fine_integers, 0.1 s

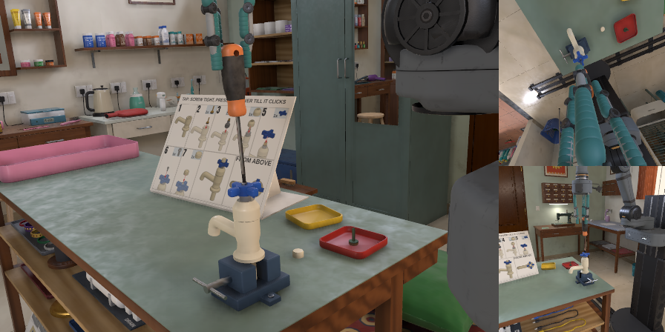R 550 26 362, -1 0 -100, 32 -95 -1, 37. Base. Camera 24 435 365, 75 -62 -24, -65 -76 -6
55033,2552,36204,-30962,-5116,226,3742,0,0,0

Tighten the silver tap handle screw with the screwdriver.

54949,1607,35804,-31339,2394,62,2950,1,-2,0
